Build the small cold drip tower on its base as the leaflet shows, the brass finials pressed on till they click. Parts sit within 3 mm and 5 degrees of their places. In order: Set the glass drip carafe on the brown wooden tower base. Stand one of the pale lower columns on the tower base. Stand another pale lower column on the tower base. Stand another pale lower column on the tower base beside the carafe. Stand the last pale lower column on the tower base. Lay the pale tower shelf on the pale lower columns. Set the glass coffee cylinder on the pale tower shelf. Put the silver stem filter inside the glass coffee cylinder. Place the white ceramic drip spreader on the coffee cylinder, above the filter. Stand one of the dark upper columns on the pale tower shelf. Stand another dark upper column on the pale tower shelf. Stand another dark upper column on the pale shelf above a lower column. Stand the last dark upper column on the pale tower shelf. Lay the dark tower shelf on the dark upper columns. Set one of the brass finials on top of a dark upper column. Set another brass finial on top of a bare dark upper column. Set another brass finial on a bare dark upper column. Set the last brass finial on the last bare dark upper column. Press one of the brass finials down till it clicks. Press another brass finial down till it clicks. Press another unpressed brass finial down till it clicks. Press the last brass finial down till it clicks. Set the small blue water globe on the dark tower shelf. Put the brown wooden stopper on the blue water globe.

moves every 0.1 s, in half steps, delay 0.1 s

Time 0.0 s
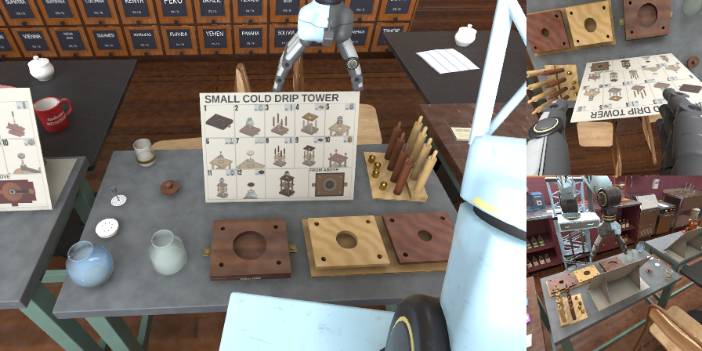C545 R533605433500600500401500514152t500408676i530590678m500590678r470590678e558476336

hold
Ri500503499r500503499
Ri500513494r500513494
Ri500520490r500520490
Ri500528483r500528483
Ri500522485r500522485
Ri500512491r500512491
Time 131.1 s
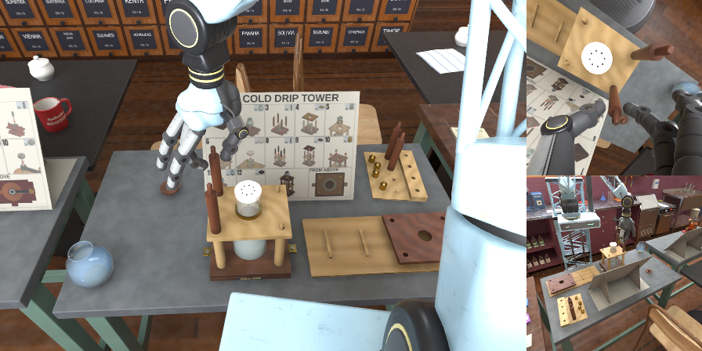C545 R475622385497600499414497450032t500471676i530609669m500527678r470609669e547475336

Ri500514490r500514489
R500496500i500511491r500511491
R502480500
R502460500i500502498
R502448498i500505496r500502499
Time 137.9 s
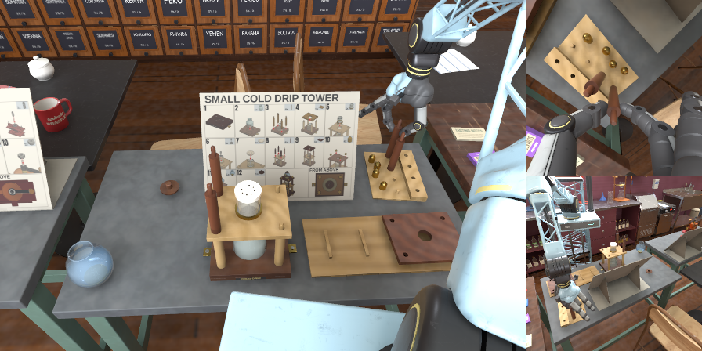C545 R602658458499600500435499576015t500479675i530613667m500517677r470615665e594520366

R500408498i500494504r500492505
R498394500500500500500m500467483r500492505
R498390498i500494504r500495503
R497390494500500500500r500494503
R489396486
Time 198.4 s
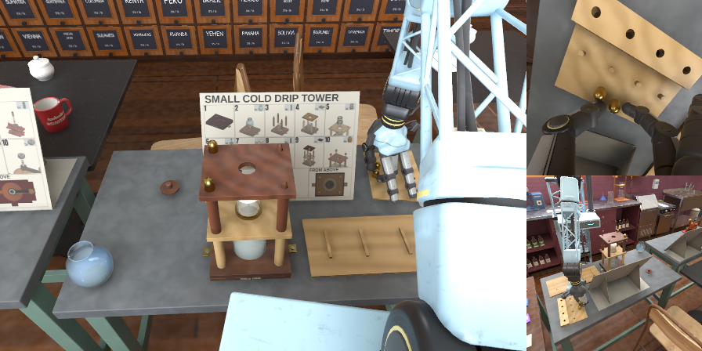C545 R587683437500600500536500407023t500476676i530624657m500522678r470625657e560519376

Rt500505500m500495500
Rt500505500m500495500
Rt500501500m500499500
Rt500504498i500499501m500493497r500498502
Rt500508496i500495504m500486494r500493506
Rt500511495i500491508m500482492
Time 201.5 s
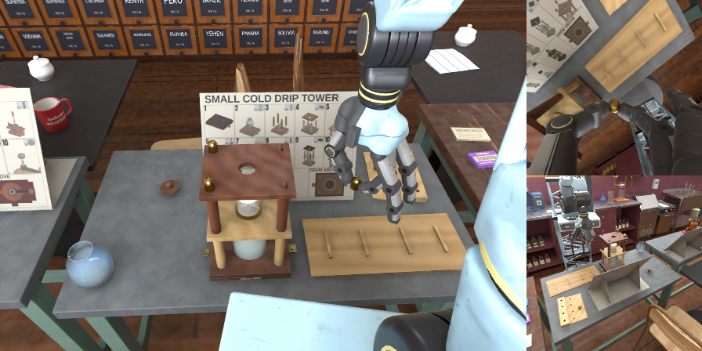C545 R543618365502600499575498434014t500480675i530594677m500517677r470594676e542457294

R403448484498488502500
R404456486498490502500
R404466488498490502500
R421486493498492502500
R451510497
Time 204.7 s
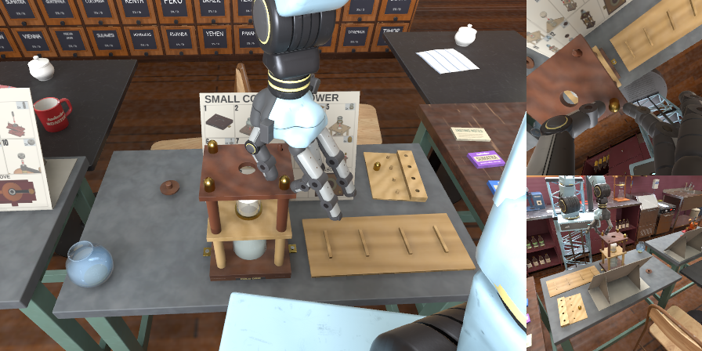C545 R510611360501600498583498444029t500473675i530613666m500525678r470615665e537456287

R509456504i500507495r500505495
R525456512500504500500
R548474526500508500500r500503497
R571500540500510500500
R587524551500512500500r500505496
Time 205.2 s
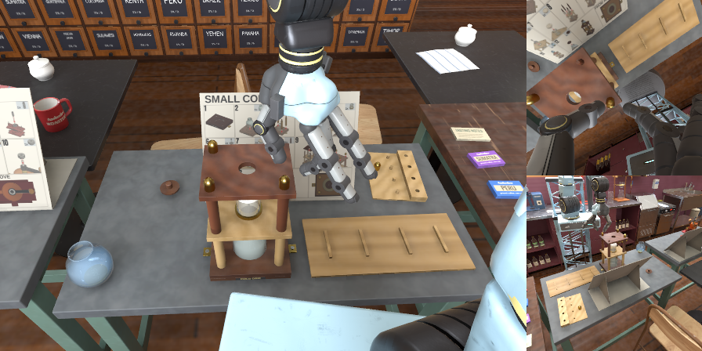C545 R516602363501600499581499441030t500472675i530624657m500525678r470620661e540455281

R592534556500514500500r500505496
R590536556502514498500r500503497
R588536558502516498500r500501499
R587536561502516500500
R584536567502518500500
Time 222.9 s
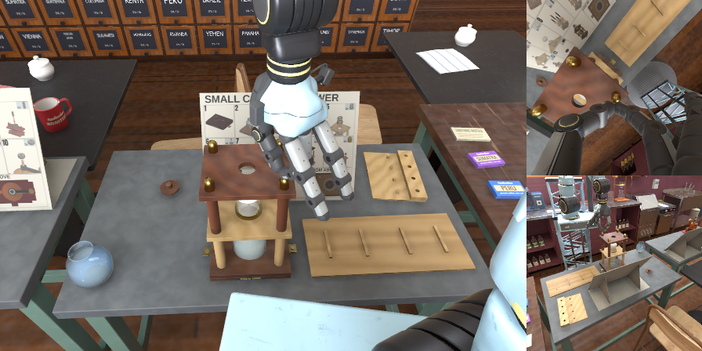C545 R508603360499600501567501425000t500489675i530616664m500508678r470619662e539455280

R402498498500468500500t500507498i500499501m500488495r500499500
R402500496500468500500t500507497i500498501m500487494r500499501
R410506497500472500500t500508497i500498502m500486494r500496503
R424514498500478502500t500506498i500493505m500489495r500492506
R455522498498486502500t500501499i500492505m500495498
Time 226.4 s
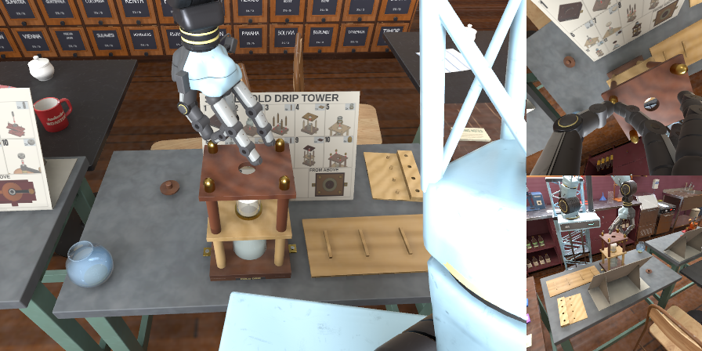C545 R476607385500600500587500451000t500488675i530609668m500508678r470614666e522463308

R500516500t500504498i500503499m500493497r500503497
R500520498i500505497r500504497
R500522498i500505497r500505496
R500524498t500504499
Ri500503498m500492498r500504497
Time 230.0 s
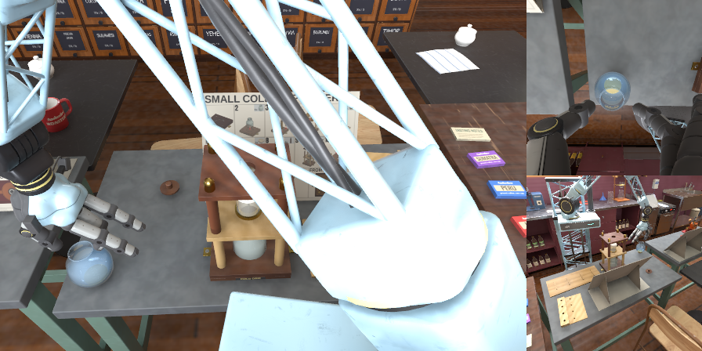C545 R405653353500600500600500500064t500455676i530625657m500543678r470625657e471493321

hold
hold
R496514503
R495530507
R495540505
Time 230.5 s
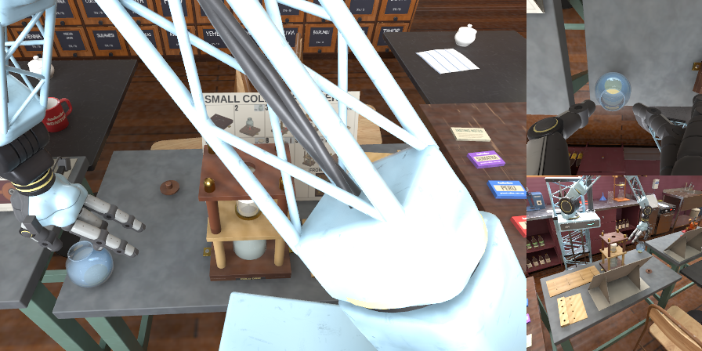C545 R405653353499600500600501500064t500455676i530625657m500543678r470625657e471494321

R498536502
R500520500
hold
R502500500e497500493
hold
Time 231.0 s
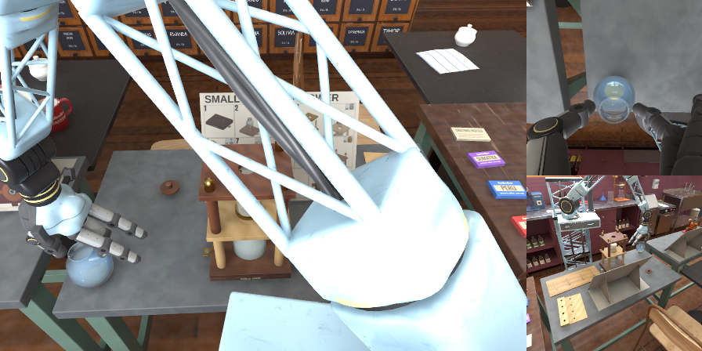C545 R404661354499600500600501500064t500455676i530625657m500543678r470625657e467498323

hold
Rt500502500m500498500
Rt500505500m500495500
hold
Rt500505500m500495500
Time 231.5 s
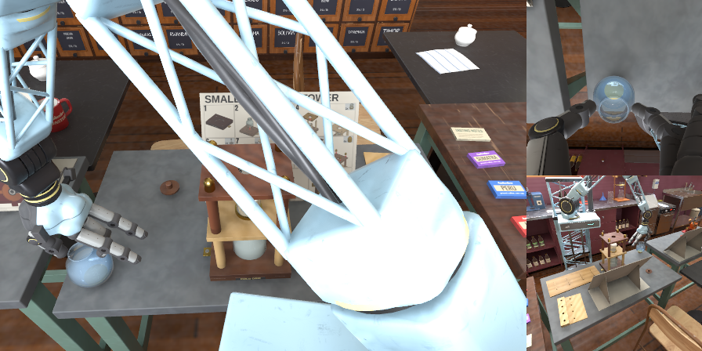C545 R404660354499600500600501500059t500458676i530625657m500540678r470625657e467498322

Rt500505500m500495500
Rt500505500m500495500
Rt500505500m500495500
Rt500501500m500495500
Rt500505499i500499501m500492498r500499501
Rt500514496i500494505m500479493r500494505
Rt500524493i500493506m500467488r500493506
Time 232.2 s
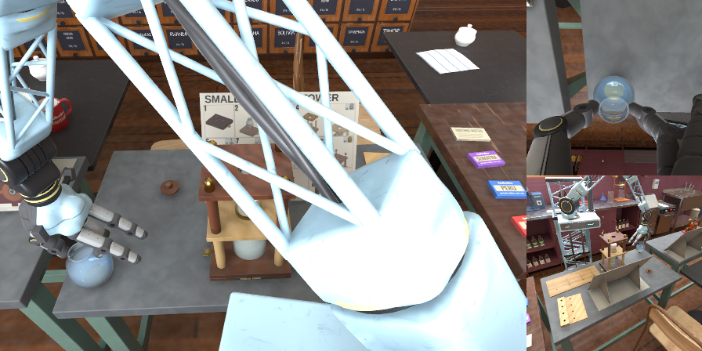C545 R404660354499600500600501500047t500463676i530625657m500533678r470625657e467498322

Rt500525492i500492506m500465487r500492506
Rt500525492i500492506m500464486r500492506
Ri500492506r500492506
R500494500i500492505r500492505
R500474500i500492505r500492505
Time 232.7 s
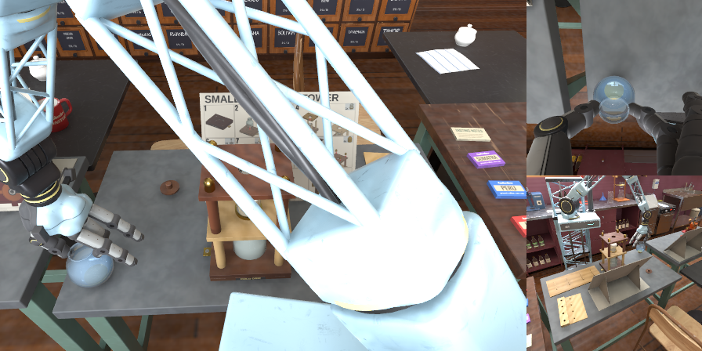C545 R404661354499600500600501500044t500465676i530612667m500532678r470612667e467498322

R502448500i500492505r500492505
R506420499i500492505r500492505
R510398500i500492505r500492505
R517390503i500493503r500493504
R521392504500498498500
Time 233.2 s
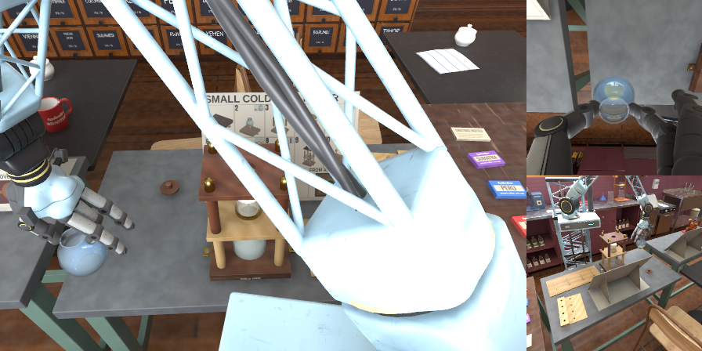C545 R405645354499600500600501500044t500465676i530601674m500532678r470601673e474489318

R527396505e563450478
R534400508i500498501
R545402512
R551406511498498500500
R559410511
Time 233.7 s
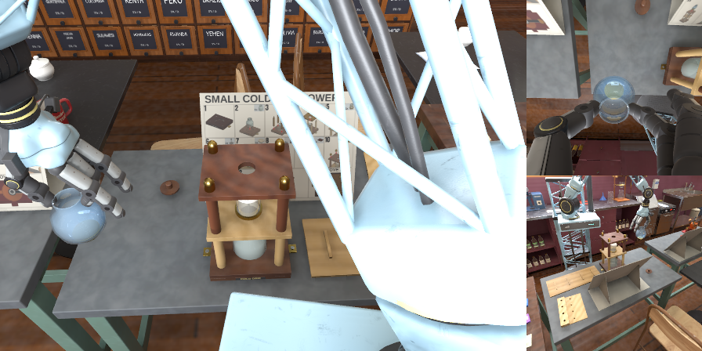C545 R415615356499600500600501501044t500465676i530595676m500532678r470597676e495472308

R566416514500498498500
R574424516
R579430518500498498500
R585438518
R589444520
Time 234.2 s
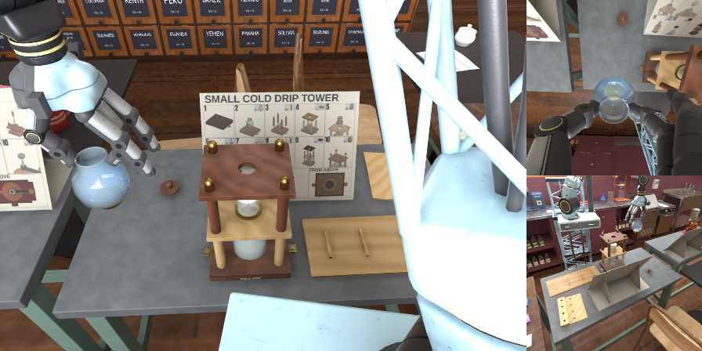C545 R431596359499600501600501502044t500465676i530595676m500532678r470597676e510464300

R594452521500498498500
R596456521
R597460520
R598460522
R600462522498498498500
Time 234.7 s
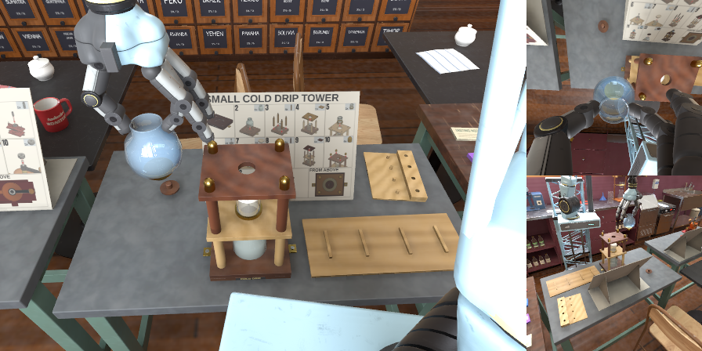C545 R457583365499600501600501504044t500465676i530595676m500532678r470597676e526458289

R600466522
R600476522
R598488522
R587514520
R570540515500498498500
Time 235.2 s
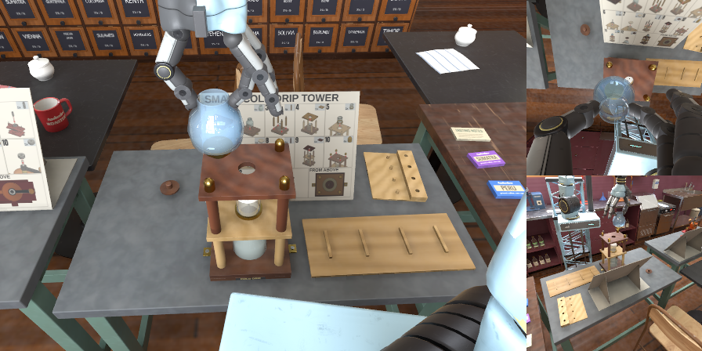C545 R484576370499600500600501505044t500465676i530595676m500532678r470597676e537456280

R540552509
R517548503
R504530501
R500510500
hold
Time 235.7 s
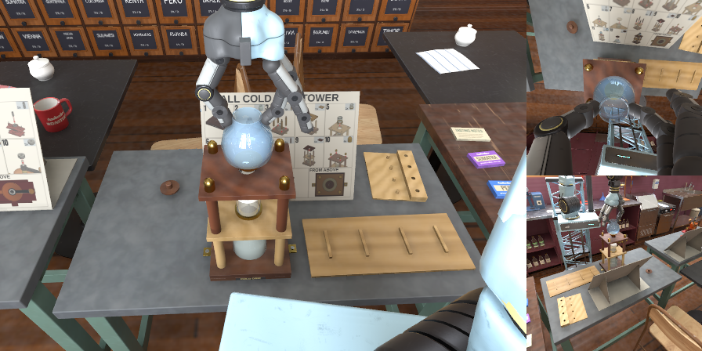C545 R494587373500600499600500505044t500465676i530595676m500532678r470597676e536456284

R500496498502500500500
hold
hold
R498502500
R494504503
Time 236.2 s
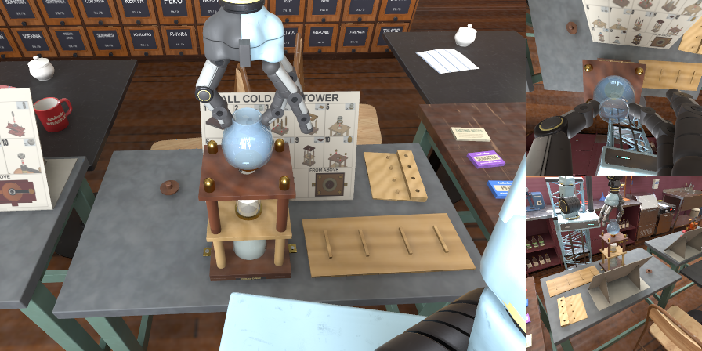C545 R494587372500600500600500505044t500465676i530595676m500532678r470597676e536456283

R496506503
R498508500
R500508500
R500508500
R502508500
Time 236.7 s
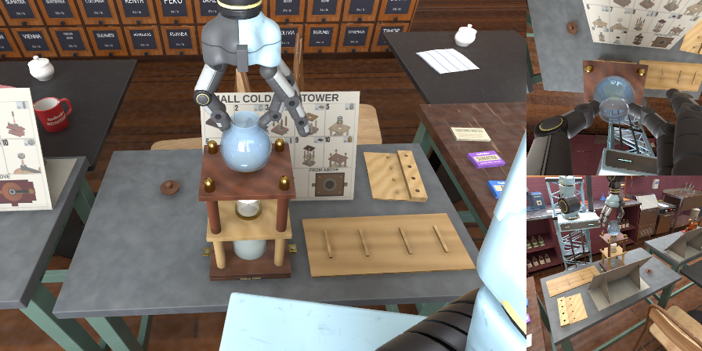C545 R493589373500600500600500505044t500465676i530595676m500532678r470597676e535456285

R502508498
R500508498
R500508500
R500504500
hold
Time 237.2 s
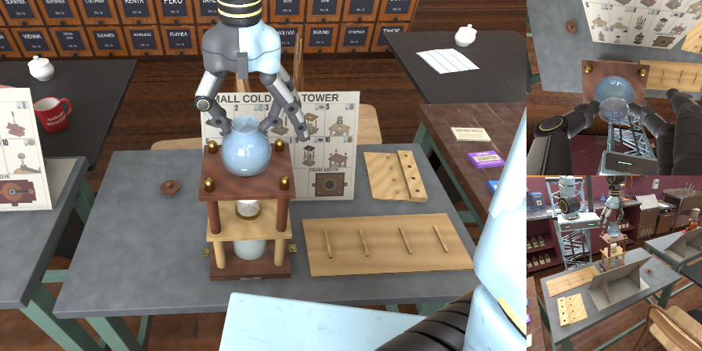C545 R493591373500600500600500505044t500465676i530595676m500532678r470597676e535457286

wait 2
R500500500t500513497m500481495
Rt500499500m500499500
Rm500501500
Rt500499500
hold
Rt500499500m500500499
Rt500495500i500502499m500504500r500502499
Rt500491500i500515492m500509500r500514492
Ri500517491r500520487
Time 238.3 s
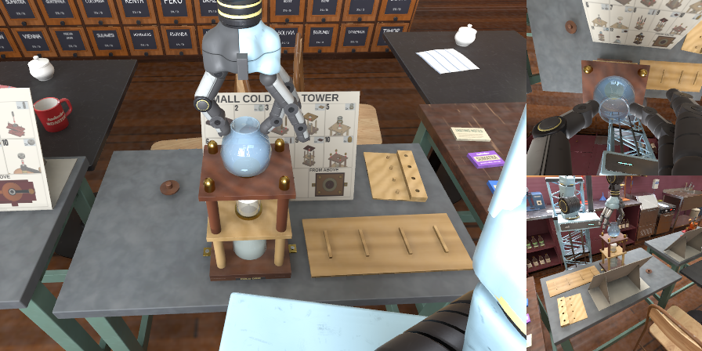C545 R493591373500600500600500505051t500462676i530595676m500536678r470597676e535457286

Rt500495500i500516490m500504500r500520486
Rt500499500i500516489r500514489
Ri500513490r500509493
R500490500
R502472500i500503497r500503498
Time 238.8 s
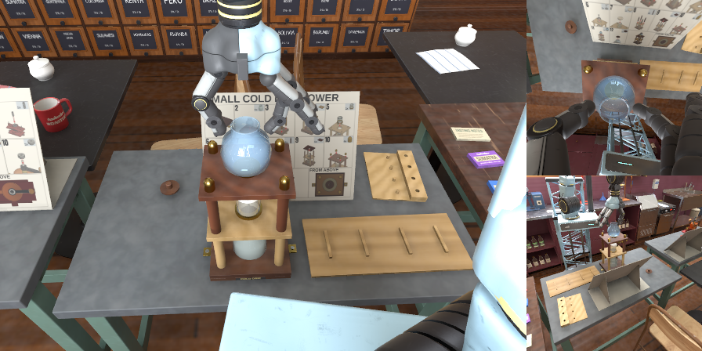C545 R493591373500600500600500505064t500455676i530622660m500543678r470623659e535456286

R502460500i500503497r500501499
R502460498500500502500i500504496
R500470500
R500484500r500504497
Ri500503497r500503497
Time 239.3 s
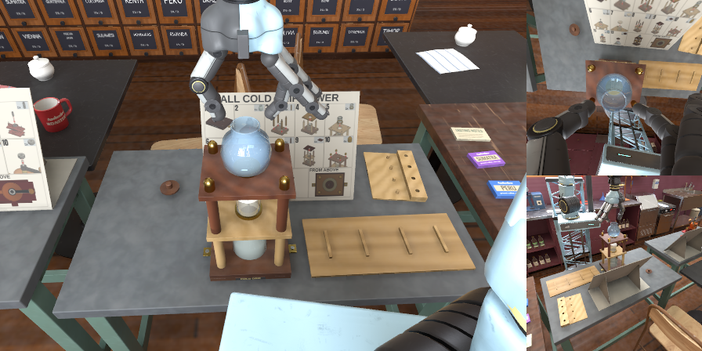C545 R493583373499600501600501505064t500455676i530621660m500543678r470621660e537456281

Rr500503497
hold
R495492505500498500500t500503500m500497500
R485476515500492500500t500507500m500493500
R463472531500484500500t500510500m500490500
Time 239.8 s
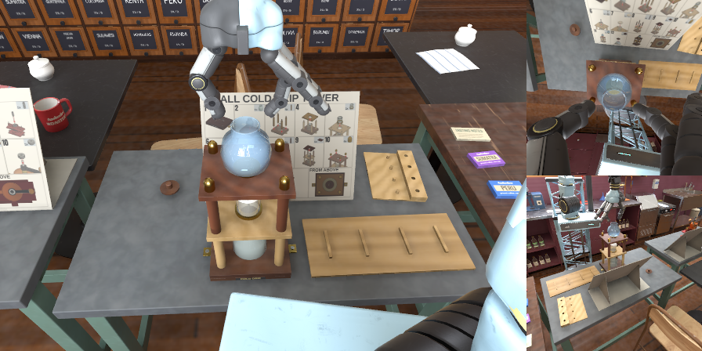C545 R493582373499600500600501506063t500456676i530620661m500542678r470624657e537456282

R441486554500476500500t500512500m500489500
R424502569500470500500t500512500m500488500
R418512573500466500500t500503499m500496499
R420512570500466500500t500512497i500502499m500481495r500496504
R422512570500464502500t500502500i500504496m500499500r500501500
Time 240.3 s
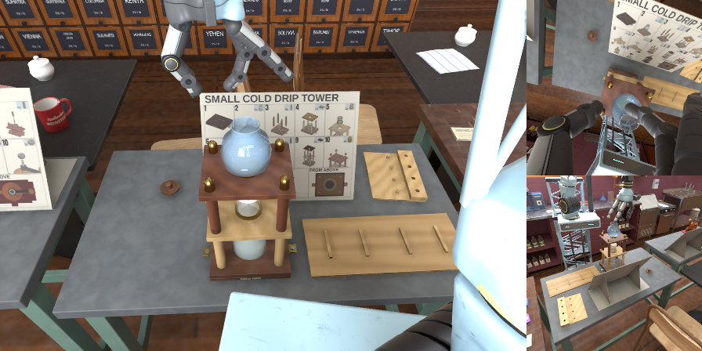C545 R477579387500600500596500529035t500469676i530620661m500528678r470624657e528459296

R423516568500462502500t500503501i500504496m500499502
R428522562502462502500t500505499i500501499m500494499r500500499
R434530559502462502500t500516495i500494505m500476491r500496503
R439540554502462502500t500499500i500501499m500501500r500501498
R446552549502464502500t500496502m500510504
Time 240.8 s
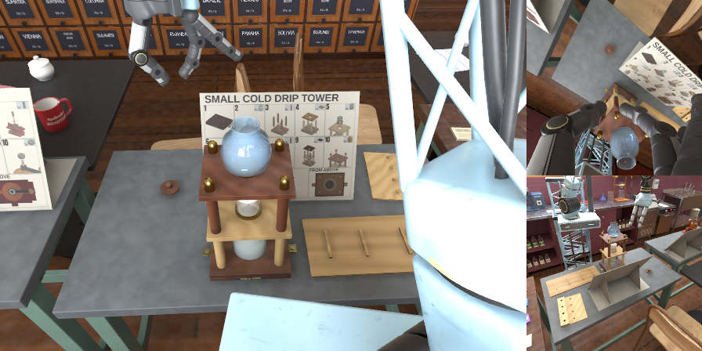C545 R457585405500600499580500560013t500478674i530622659m500514675r470620661e516469317

R451562542502464502500r500509492
R458570536500462502500m500507502
R464574533500462502500r500505496
R471578528502462502500r500504496
R476580523502462502500r500502498
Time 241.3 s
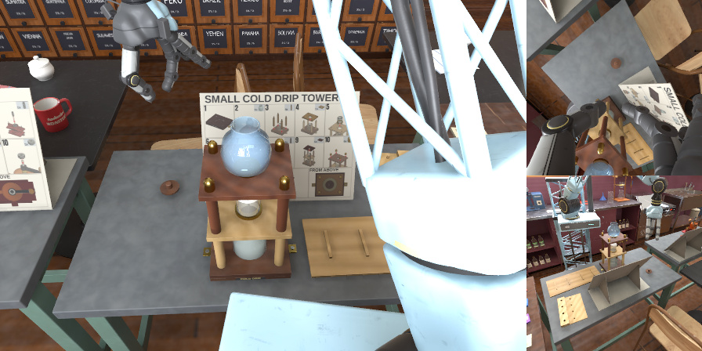C545 R443604417500600499551501586026t500474676i530624657m500524678r470624658e506483337

R477584521502462502500r500501499
R481588518502464502500
R485590515500464502500
R486592513500462502500
R488596512502462502500
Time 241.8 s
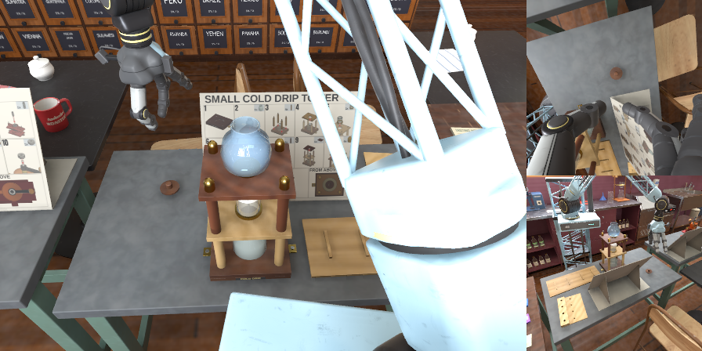C545 R438627422500600499518501598027t500474676i530624657m500524678r470625657e501496350

R489600508502464502500
R491604508502464500500
R495608507500464500500
R495608505500466502500
R496606503502470502500
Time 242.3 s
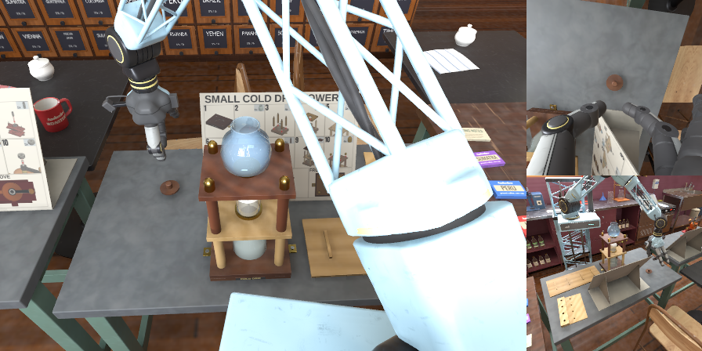C545 R435655425500600499483501599027t500474676i530624657m500524678r470625657e497513362

R498596500502476502500
R498576500502484500500
R500546502502490500500e499532518
R500518500500496502500e504512509
Re503502504
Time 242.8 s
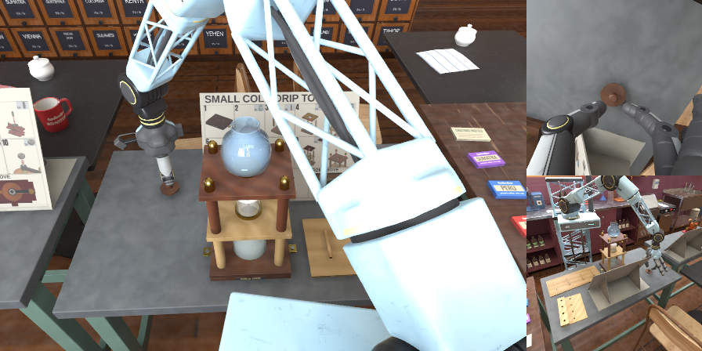C545 R434675425500600500467500594027t500474676i530624657m500524678r470625657e494524368

R500498498
hold
hold
R497512496
R495524495
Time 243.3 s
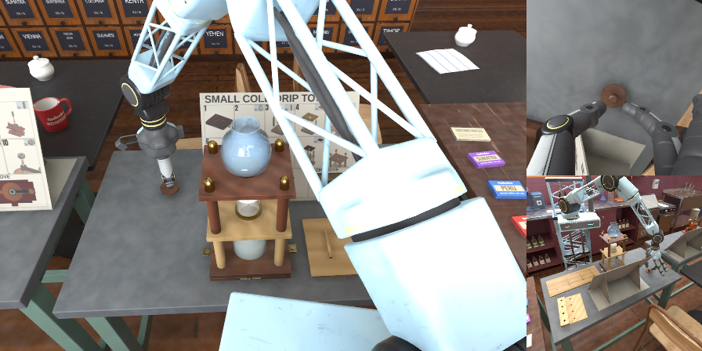C545 R434675425499600500467500594027t500474676i530624657m500524678r470625657e495524368

R495530497
R500524500
R502516500
hold
hold
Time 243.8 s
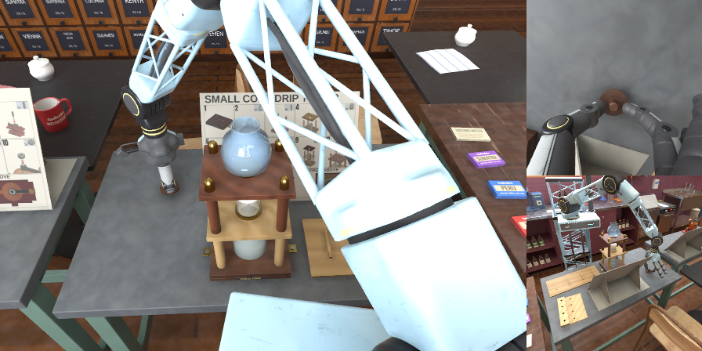C545 R434682424499600500467500594027t500474676i530624657m500524678r470625657e493528370

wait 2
Rt500501500m500498500
Rt500505500m500495500
hold
Rt500505500m500495500
Rt500505500m500495500
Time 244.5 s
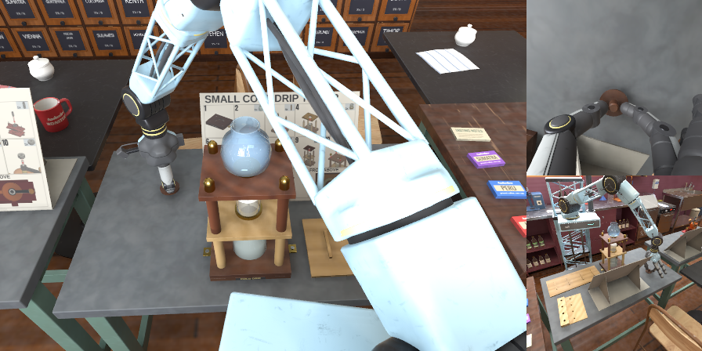C545 R434682424499600500467500594019t500478676i530624657m500520678r470625657e493528370

Rt500505500m500495500
Rt500501500m500498499
Rt500504498i500497502m500492497r500497503
Rt500508496i500493506m500486494r500493506
Rt500511495i500492506m500482492r500493506
Ri500492506m500483493r500492506
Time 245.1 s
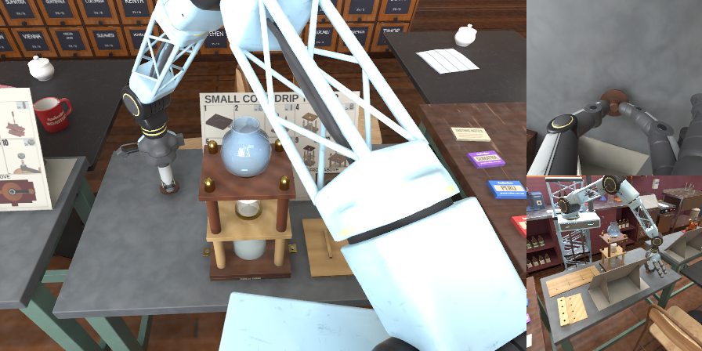C545 R434682424499600500467500594013t500481675i530620660m500517678r470621661e493528370

Rt500511496i500492506r500492506
Ri500492505r500492506
Ri500492505r500492505
Ri500492505r500492505
R500494500i500493504r500492505
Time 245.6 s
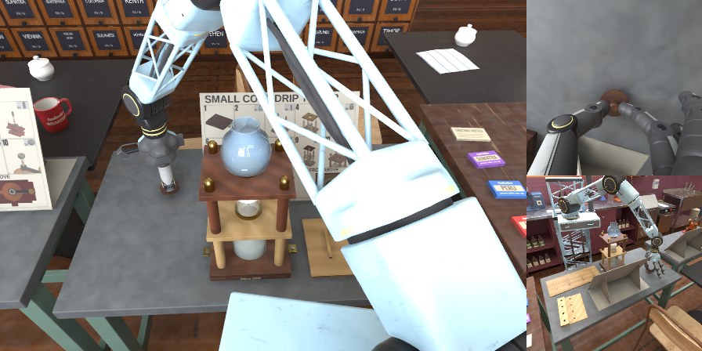C545 R434682424499600500467500594012t500481675i530608669m500517678r470609669e493528370

R500474500i500493504r500492505
R502448498i500493504
R505420495
R507402495i500494503
R511394492
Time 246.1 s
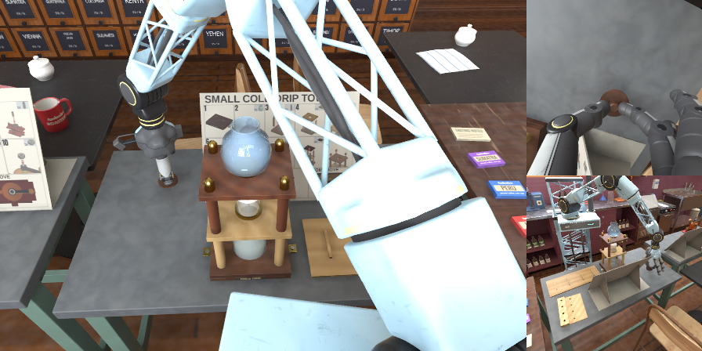C545 R434669424499600500467499594012t500481675i530598674m500517678r470600675e497517365

R514394489
R517394484498498498500e539434468
R521396482
R526398479
R532400474
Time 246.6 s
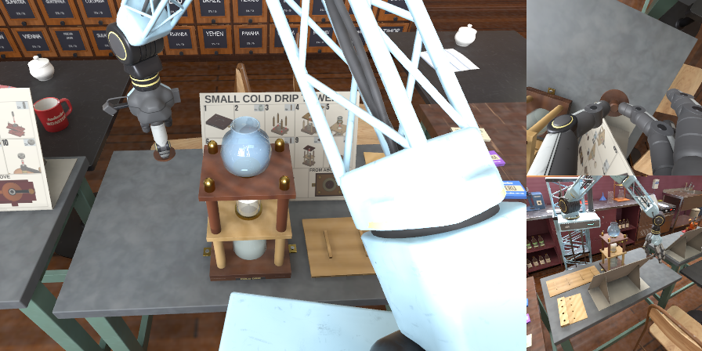C545 R439640420499600500466500594012t500481675i530595676m500517678r470600675e506498355

R537402469
R540406466
R546410463
R551414458
R554420453
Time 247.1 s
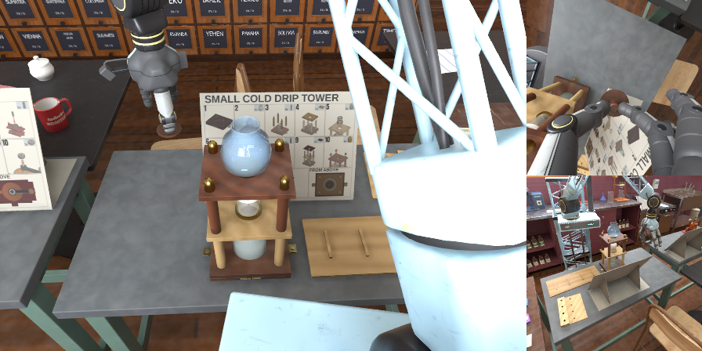C545 R449615411499600500466499594012t500481675i530595676m500517678r470600675e518480339

R558424450496498499500
R561430448
R565434445
R566436441
R566436443
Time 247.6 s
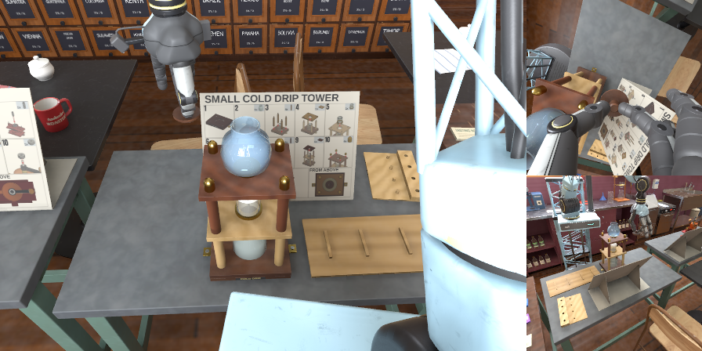C545 R464597399499600499465500594012t500481675i530595676m500517678r470600675e528468322

R569438444
R568440442
R568440440
R568446442
R565468445
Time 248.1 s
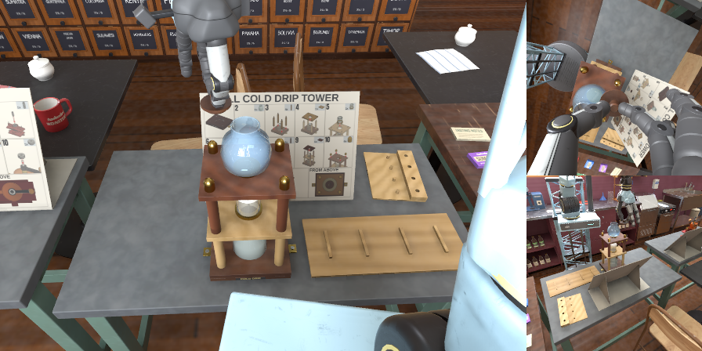C545 R482580383499600500465500594012t500481675i530595676m500517678r470600675e537458296

R556492453498498500500
R535518471
R516534487498500498500
R506528497
hold
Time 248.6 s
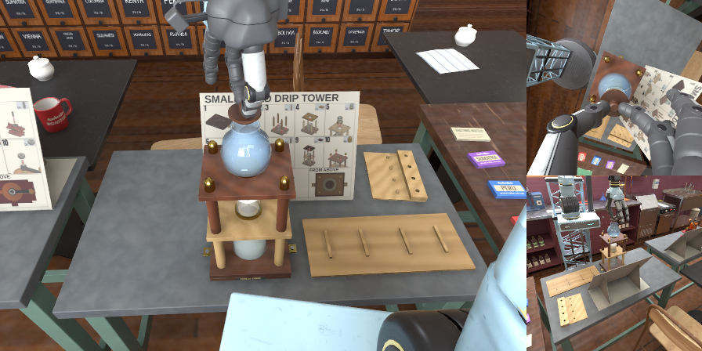C545 R493581372499600499465501594012t500481675i530595676m500517678r470600675e539456282

hold
R500500500
hold
hold
R500502502
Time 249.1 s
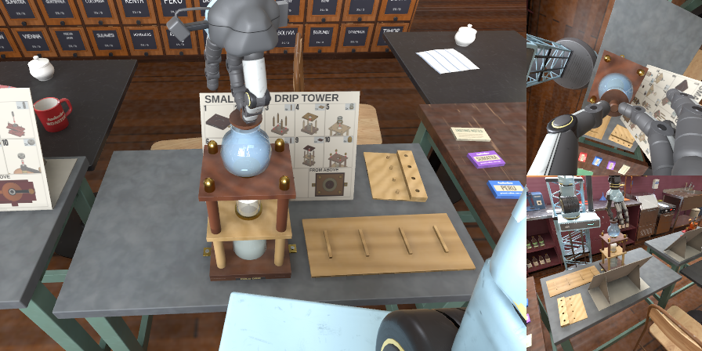C545 R494581372499600498465501594012t500481675i530595676m500517678r470600675e539456283

R497504505
R497508505
R498510502
R500510500
R502510500
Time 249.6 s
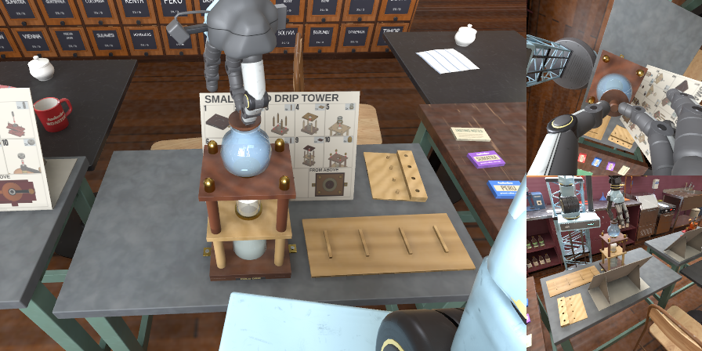C545 R493583373499600498465501594012t500481675i530595676m500517678r470600675e539456284

R502508500
hold
hold
R500500500
hold
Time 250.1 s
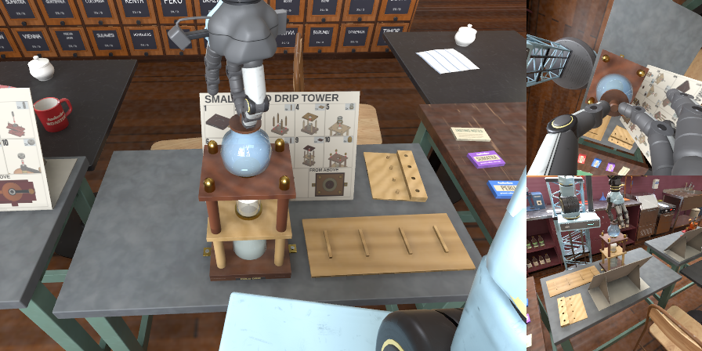C545 R493585373499600498465501594012t500481675i530595676m500517678r470600675e539456285

Rt500505498m500491497
Rt500501500m500499500
Rt500499500m500501500
hold
Rt500499500m500500499
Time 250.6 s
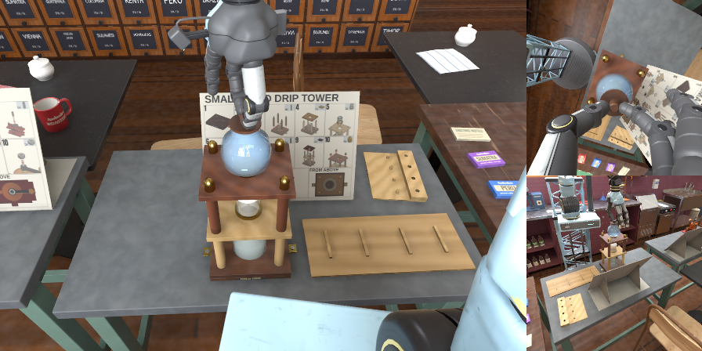C545 R493585373499600498465501594015t500480676i530595676m500518678r470600675e539456285

Rt500499500m500501500
Rt500495500i500502499m500505500r500502499
Rt500494500i500514493m500505500r500513492
Ri500520489r500514491
Rt500498500r500513491
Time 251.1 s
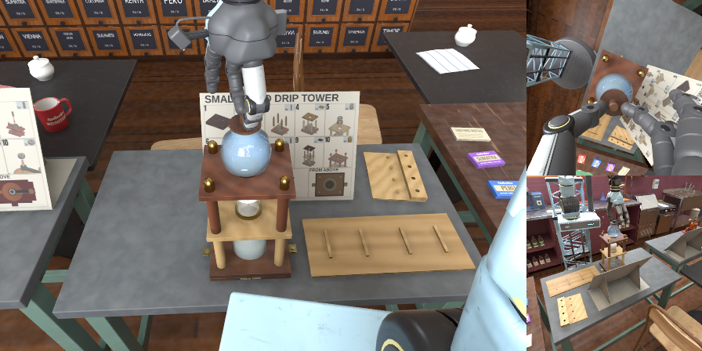C545 R493585373499600498465501594025t500474676i530607670m500523678r470609669e539456285

R500490500i500515489r500512491
R500472500i500511491r500511491
R504448497i500509493r500509493
R505428493
R510420480500500500500
